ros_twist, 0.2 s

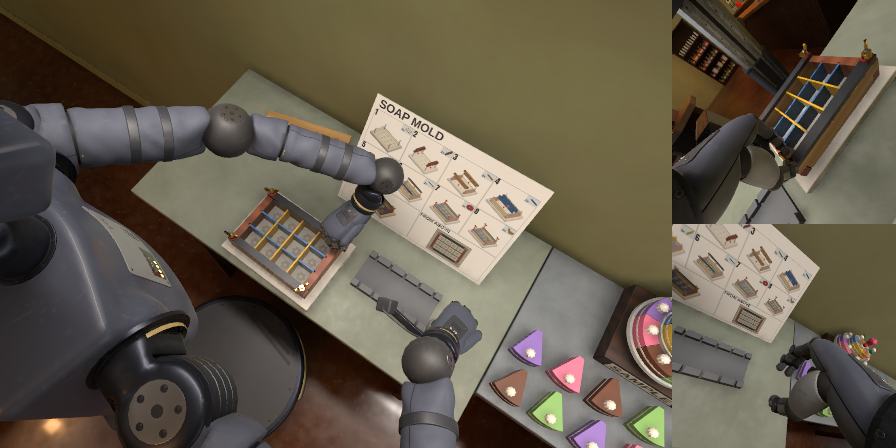R 440 -369 199, -1 0 -100, 100 -1 -1, 36, tips 15 21 125, 24 72 126, 6 72 126, -10 40 66, -21 39 59. L 447 -73 90, -2 -7 -100, 99 -16 -1, 5, tips 19 -33 124, 15 -62 126, 6 -44 72, -10 -41 63, -22 -39 57. Base. Camera 200 -334 1054, 25 28 -93, 75 -66 1

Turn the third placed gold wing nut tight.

right_twist: {linear: {x: 0.000, y: 0.000, z: 0.000}, angular: {x: 0.00, y: 0.00, z: 0.00}}
right_gripper: {position: 0.036}
right_thumb: {thumb_x: 0.000, thumb_y: 0.000, thumb_z: 0.000}
right_index: {index_x: 0.000, index_y: 0.000, index_z: 0.000}
right_middle: {middle_x: 0.000, middle_y: 0.000, middle_z: 0.000}
right_ring: {ring_x: 0.000, ring_y: 0.000, ring_z: 0.000}
right_little: {little_x: 0.000, little_y: 0.000, little_z: 0.000}
left_twist: {linear: {x: 0.000, y: 0.000, z: 0.000}, angular: {x: -0.10, y: 0.02, z: -0.10}}
left_gripper: {position: 0.000}
left_thumb: {thumb_x: 0.001, thumb_y: -0.007, thumb_z: -0.002}
left_index: {index_x: 0.002, index_y: 0.001, index_z: -0.001}
left_middle: {middle_x: 0.002, middle_y: 0.000, middle_z: -0.006}
left_ring: {ring_x: 0.000, ring_y: 0.002, ring_z: -0.010}
left_little: {little_x: 0.002, little_y: -0.002, little_z: -0.005}
cmd_vel: {linear: {x: 0.000, y: 0.000}, angular: {z: 0.00}}
